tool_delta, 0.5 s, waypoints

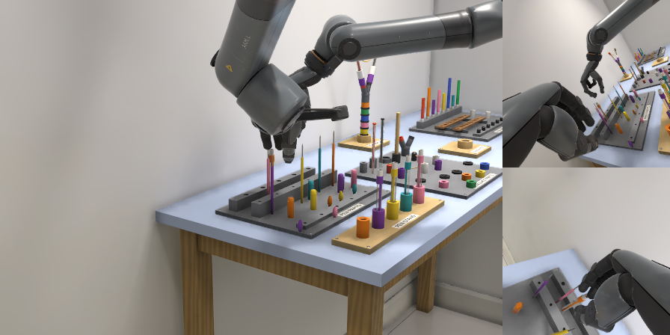R 72 326 1401, -1 100 0, -98 -1 19, 20, tips 17 29 123, 25 65 124, 6 65 125, -13 40 67. L 55 284 1094, 10 86 50, 8 50 -86, 14, tips 17 -32 124, 25 -62 124, 6 -62 125, -14 -63 121. Camera 491, 0 28 96, 100 1 0

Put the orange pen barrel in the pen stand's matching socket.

R479538518500499517499t500499500i500500500m500500499r500500500 L500500500500500500499t500500499i500500501m500500500r500500500
